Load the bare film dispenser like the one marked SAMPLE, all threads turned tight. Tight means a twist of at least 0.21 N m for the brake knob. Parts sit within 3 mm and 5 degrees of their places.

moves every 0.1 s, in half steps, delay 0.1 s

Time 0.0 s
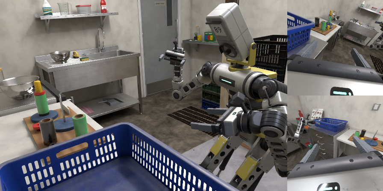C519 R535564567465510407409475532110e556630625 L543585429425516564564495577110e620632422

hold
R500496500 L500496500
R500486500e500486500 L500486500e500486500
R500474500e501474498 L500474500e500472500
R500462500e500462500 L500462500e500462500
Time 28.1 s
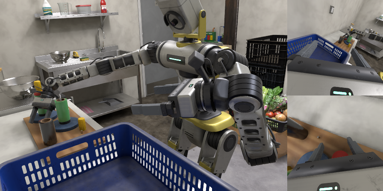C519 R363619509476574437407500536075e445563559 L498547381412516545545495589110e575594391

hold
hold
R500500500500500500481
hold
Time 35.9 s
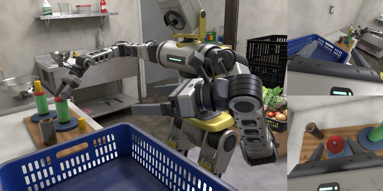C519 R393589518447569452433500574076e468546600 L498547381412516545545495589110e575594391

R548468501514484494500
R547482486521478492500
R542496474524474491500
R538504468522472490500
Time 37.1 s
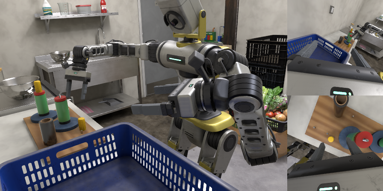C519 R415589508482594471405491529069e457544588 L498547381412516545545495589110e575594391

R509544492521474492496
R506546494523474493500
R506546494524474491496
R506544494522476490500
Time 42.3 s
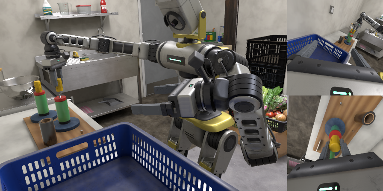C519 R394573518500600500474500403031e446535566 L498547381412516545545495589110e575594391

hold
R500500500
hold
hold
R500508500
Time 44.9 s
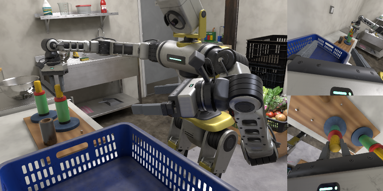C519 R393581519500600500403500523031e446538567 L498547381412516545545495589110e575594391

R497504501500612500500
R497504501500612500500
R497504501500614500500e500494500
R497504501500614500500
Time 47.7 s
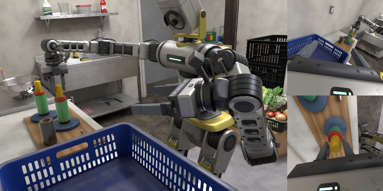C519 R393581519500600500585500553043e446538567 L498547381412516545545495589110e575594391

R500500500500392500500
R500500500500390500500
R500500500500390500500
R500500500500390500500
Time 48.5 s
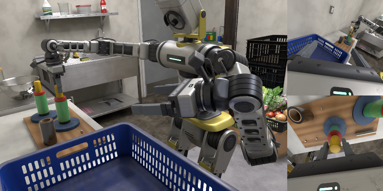C519 R393581519500600500434500576043e446538567 L498547381412516545545495589110e575594391

R500500500500392500500
R500500500500390500500
R500500500500390500500
R500500500500390500500
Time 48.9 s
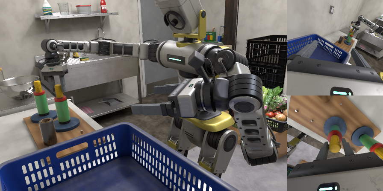C519 R393581519500600500400500505043e446538567 L498547381412516545545495589110e575594391

R500500500500390500500e500496500
R500500500500390500500
R500500500500390500500
R500502500500390500500
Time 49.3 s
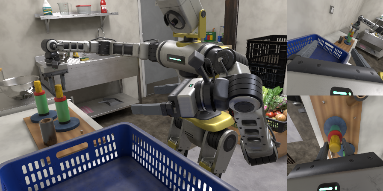C519 R393581519500600500422500438043e446538567 L498547381412516545545495589110e575593392

R500500500500394500500
R500500500500414500500
R500500500500440500484
R500500500500488500500
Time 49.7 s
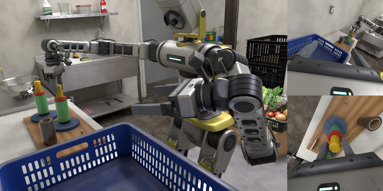C519 R393581519500600500488500401043e446539567 L498547381412516545545495589110e575594392

R499500502500536500500
R500500500500576500500e499492497
R500500500500598500494
R500500500500608500500
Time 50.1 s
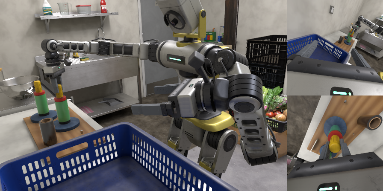C519 R393581519500600500477500403031e446538567 L498547381412516545545495589110e575594391

R500500500500610500500
R500500500500610500500
R498500499500610500500
R498500499500610500500
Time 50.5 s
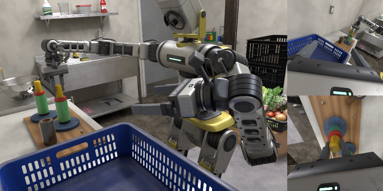C519 R393581519500600500419500441031e446538567 L498547381412516545545495589110e575594391

R498500499500610500500
R498500499500610500500
R498500499500610500500e499494497
R498500499500610500500
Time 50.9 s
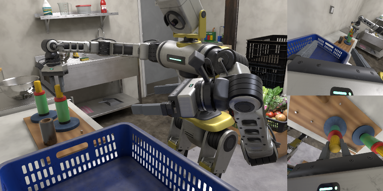C519 R393581519500600500404500528031e446539567 L498547381412516545545495589110e575594391

R498500499500610500500
R498500499500610500500
R497500501500610500500
R497500501500610500500
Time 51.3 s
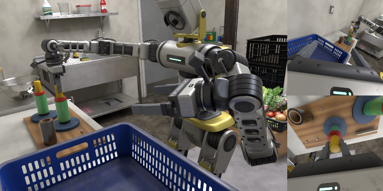C519 R393581519500600500455500589031e446538567 L498547381412516545545495589110e575594391

R497500501500610500500
R497500501500610500500
R497500501500610500500e500494500
R497500501500610500500
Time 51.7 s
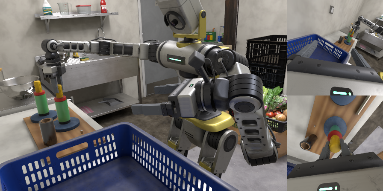C519 R393582519500600500524500597031e446538567 L498547381412516545545495589110e575594391

R497500501500610500500
R497500501500610500500
R497500501500612500500
R497500501500612500500
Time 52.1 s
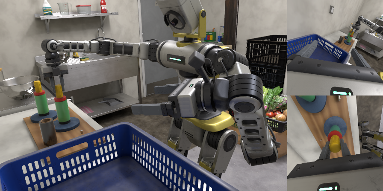C519 R393582519500600500591500540031e446538567 L498547381412516545545495589110e575594392

R497500501500606500500
R499500502500588500500e500492500
R499500502500564500500
R499500502500536500500
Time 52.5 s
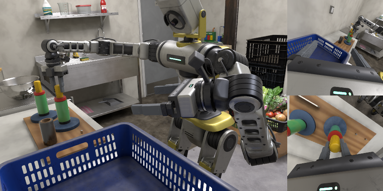C519 R393582519500600500594500467031e446537567 L498547381412516545545495589110e575594392

hold
hold
hold
R499500502500476500512
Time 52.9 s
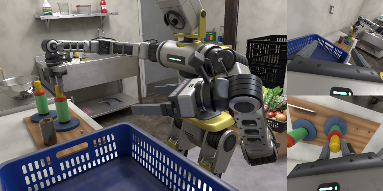C519 R393582519500600500588500452031e446537567 L498547381412516545545495589110e575594391

R499500502500450500500
R500500500500422500500
R501500498500402500500
R501500498500392500500
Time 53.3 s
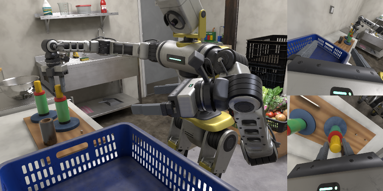C519 R393582519500600500599500484043e446537567 L498547381412516545545495589110e575594391

R500500500500390500500
R500500500500390500500
R500500500500390500500
R500500500500390500500
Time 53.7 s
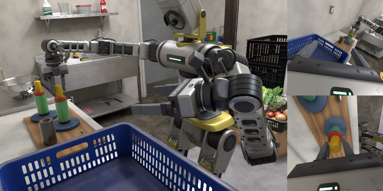C519 R393582519500600500586500552043e446538567 L498547381412516545545495589110e575594391

R500500500500390500500
R500500500500390500500e499494497
R500500500500390500500
R500498500500390500500
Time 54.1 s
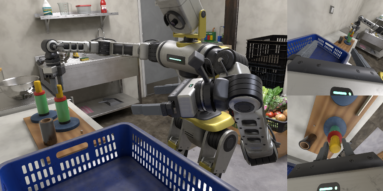C519 R393582519500600500521500598043e446538567 L498547381412516545545495589110e575594391

R500500500500390500500
R500500500500390500500
R500500500500390500500
R500500500500390500500
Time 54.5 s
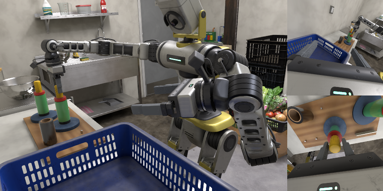C519 R393582519500600500435500576043e446538567 L498547381412516545545495589110e575594391

R500500500500390500500
R500500500498390499500
R500500500498390499500
R500500500500390500500e500494500
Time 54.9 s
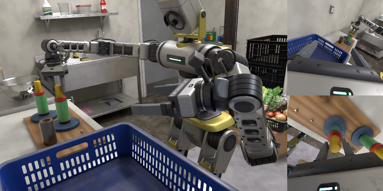C519 R393581519500600500401500514043e446539567 L498547381412516545545495589110e575594391

R500500500500390500500
R500500500500390500500
R500502500500390500500
R500500500500390500500
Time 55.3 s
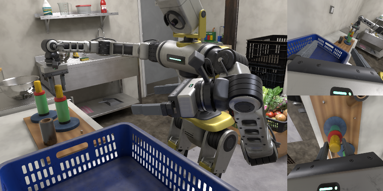C519 R393582519500600500429500430043e446538567 L498547381412516545545495589110e575594391

R500500500500394500500
R500500500500412500500
R500500500500440500484
R500500500500488500500
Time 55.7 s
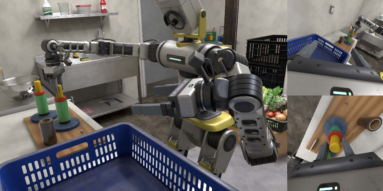C519 R393582519500600500496500400043e446539567 L498547381412516545545495589110e575594391

R500500500500536500500
R500500500500576500500
R500500500500600500494e500494500
R500500500500608500500
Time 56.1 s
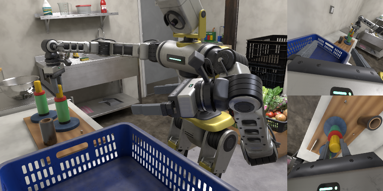C519 R393582519500600500478500403031e445539567 L498547381412516545545495589110e575594391

R500500500500610500500
R500500500500610500500
R500500500500610500500
R498500499500610500500
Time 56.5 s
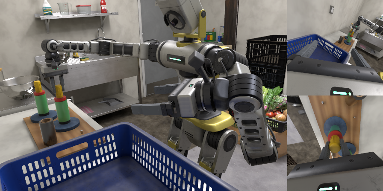C519 R393582519500600500420500441031e446538567 L498547381412516545545495589110e575594391

R498500499500610500500
R498500499500610500500
R498500499500610500500e499492497
R498500499500610500500
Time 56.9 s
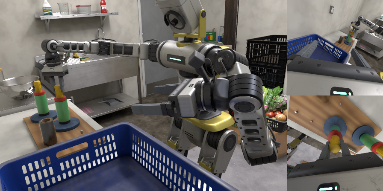C519 R393582519500600500404500528031e446539567 L498547381412516545545495589110e575594391

R498500499500610500500
R498500499500610500500
R498500499500610500500
R497500501500610500500
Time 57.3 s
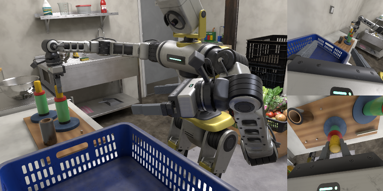C519 R393582519500600500445500584031e446538567 L498547381412516545545495589110e575594391

R497500501500610500500
R497500501500610500500
R497500501500610500500
R497500501500610500500e499494497
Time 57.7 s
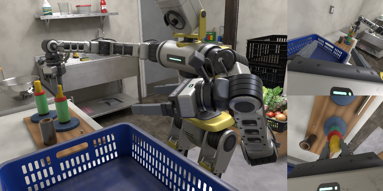C519 R393582519500600500533500594031e446538567 L498547381412516545545495589110e575594391

R497500501500610500500
R497500501500610500500
R497500501500612500500
R497500501500612500500
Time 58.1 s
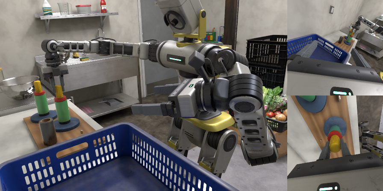C519 R393582519500600500591500541031e446538567 L498547381412516545545495589110e575594391

R497500501500606500500
R499500502500588500500
R499500502500564500500
R499500502500536500500e500492500
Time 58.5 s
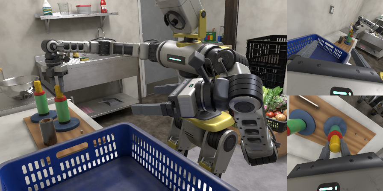C519 R393582519500600500595500467031e446538567 L498547381412516545545495589110e575594391

hold
hold
hold
R499500502500476500512
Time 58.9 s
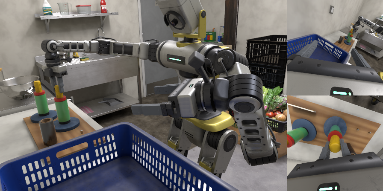C519 R393582519500600500588500453031e446537567 L498547381412516545545495589110e575594391

R499500502500450500500
R499500502500422500500
R500500500500402500500
R500500500500392500500
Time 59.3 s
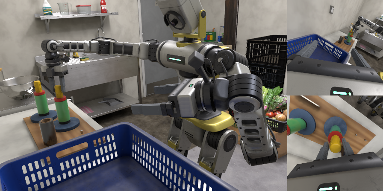C519 R393582519500600500599500485043e446537567 L498547381412516545545495589110e575594391

R500500500500390500500
R500500500500390500500
R501500498500390500500
R501500498500390500500
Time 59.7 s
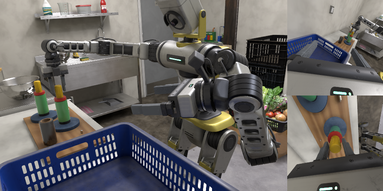C519 R393582519500600500585500552043e446538567 L498547381412516545545495589110e575594391

R500500500500390500500
R500500500500390500500e500496500
R500500500500390500500
R500500500500390500500
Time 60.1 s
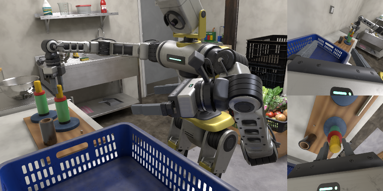C519 R393582519500600500510500599043e446538567 L498547381412516545545495589110e575594391

R500500500500390500500
R500500500500390500500
R500500500500392500500
R500500500500392500500
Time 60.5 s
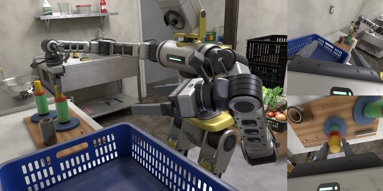C519 R393582519500600500434500575043e446538567 L498547381412516545545495589110e575594392

R500500500500390500500
R500500500500390500500
R500500500500390500500e500494500
R500500500500390500500
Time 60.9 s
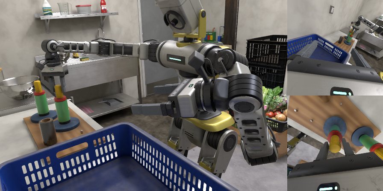C519 R393582519500600500400500504043e446539567 L498547381412516545545495589110e575594392

R500500500500390500500
R500500500501390498500
R500500500501390498500
R500500500500390500500
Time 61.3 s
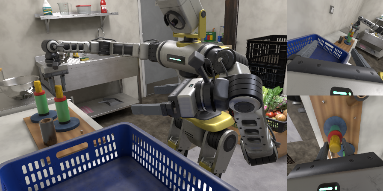C519 R393582519500600500422500438043e446538567 L498547381412516545545495589110e575594391

R500500500500394500500
R500500500500414500500
R498500499500440500484
R500500500500488500500
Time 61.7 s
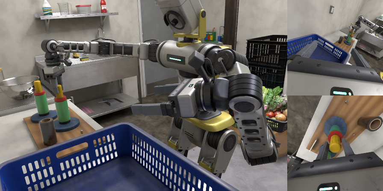C519 R393582519500600500495500400043e445539567 L498547381412516545545495589110e575594391

R500500500500536500500
R500500500500576500500e503494503
R500500500500598500494
R500500500500608500500
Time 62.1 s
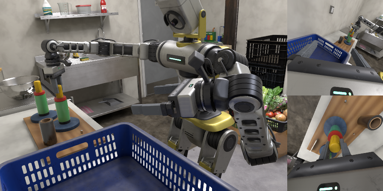C519 R393582519500600500477500403031e445538567 L498547381412516545545495589110e575594391

R500500500500610500500
R500500500500610500500
R500500500500610500500
R500500500500610500500
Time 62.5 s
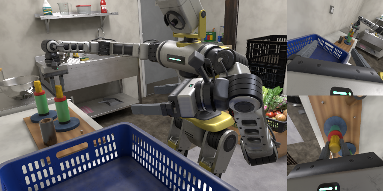C519 R393582519500600500414500449031e446539567 L498547381412516545545495589110e575594391

R498500499500610500500
R498500499500610500500e499494497
R498500499500610500500
R498500499500610500500
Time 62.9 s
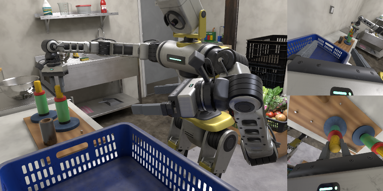C519 R393582519500600500404500528031e446538567 L498547381412516545545495589110e575594391

R498500499500610500500
R498500499500610500500
R498500499500610500500
R497500501500610500500
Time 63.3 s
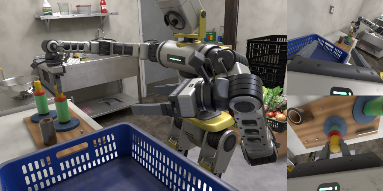C519 R393582519500600500445500584031e446538567 L498547381412516545545495589110e575594391

R497500501500610500500
R497500501500610500500e499490497
R497500501500610500500
R497500501500610500500
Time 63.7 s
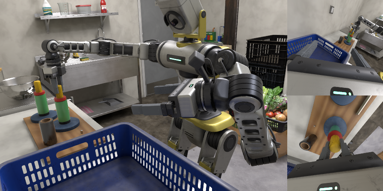C519 R393582519500600500523500597031e446538567 L498547381412516545545495589110e575594391

R497500501500610500500
R497500501500612500500
R497500501501612498500
R497500501500610500500
